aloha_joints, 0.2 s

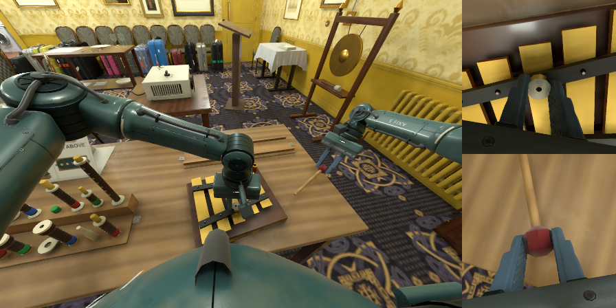R joints 84 57 -100 62 -56 94 59, 461 -373 80, -32 47 -82, 84 55 -1, 28. L joints 99 7 -108 108 94 -71 -89, 334 -38 86, 0 0 -100, 13 99 0, 22. Torso joints 310. Base. Camera 112 -6 502, 73 -6 -69, -8 -100 0
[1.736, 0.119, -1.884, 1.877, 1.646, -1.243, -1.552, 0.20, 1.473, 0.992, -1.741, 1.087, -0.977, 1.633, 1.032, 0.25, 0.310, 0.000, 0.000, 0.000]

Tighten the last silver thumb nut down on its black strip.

[1.723, 0.125, -1.868, 1.881, 1.627, -1.261, -2.061, 0.00, 1.473, 0.992, -1.741, 1.087, -0.977, 1.634, 1.033, 0.00, 0.309, 0.000, 0.000, 0.000]
